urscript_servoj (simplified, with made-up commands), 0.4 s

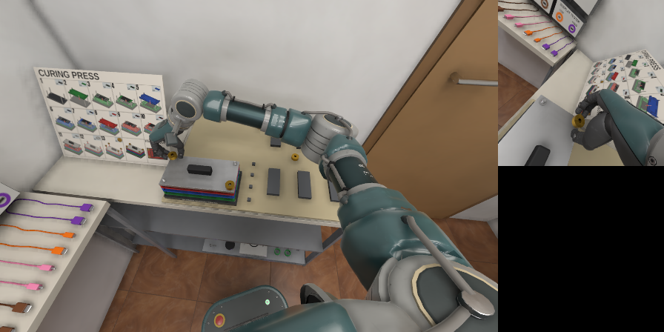R joints 70 23 -71 91 72 -63 -3, 562 88 108, 1 -1 -100, 42 91 0, 29, tips 15 25 124, 24 70 125, 6 69 125, -10 41 60, -22 40 55. Torso joints 606. Base. Head -17 53. Camera 124 -24 569, 57 -17 -80, -29 -96 0
servoj([1.2257, 0.4056, -1.2449, 1.5810, 1.2596, -1.1063, -0.0484])
rq_move(177)
set_thumb([0.015, 0.025, 0.124])
set_index([0.024, 0.070, 0.125])
set_middle([0.006, 0.069, 0.125])
set_ring([-0.010, 0.041, 0.060])
set_little([-0.022, 0.040, 0.055])
set_torso([0.606])
set_base([0.000, 0.000, 0.0000])
set_head([-0.2986, 0.9309])

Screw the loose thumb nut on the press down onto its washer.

servoj([1.2728, 0.2263, -1.1865, 1.1542, 1.7240, -1.4238, -1.1004])
rq_move(193)
set_thumb([0.015, 0.030, 0.124])
set_index([0.024, 0.065, 0.125])
set_middle([0.007, 0.064, 0.125])
set_ring([-0.010, 0.041, 0.066])
set_little([-0.021, 0.039, 0.060])
set_base([0.000, 0.000, -0.0001])
set_head([-0.2973, 0.9308])
